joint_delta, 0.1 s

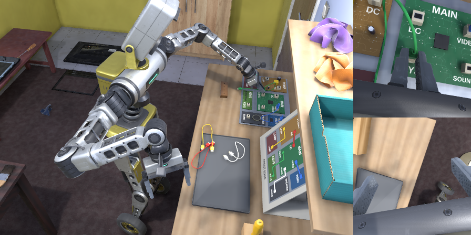R joints 127 80 -98 107 -91 105 -108, 397 -433 341, 27 -16 -95, -73 -68 -9, 110. L joints 55 78 -79 84 58 -29 40, 517 528 53, 64 15 -75, 23 -97 0, 12. Torso joints 481. Base. Camera 637 -898 1167, -30 64 -70, 91 42 0

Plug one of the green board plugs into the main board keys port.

L494494499494492506507488 B500500500
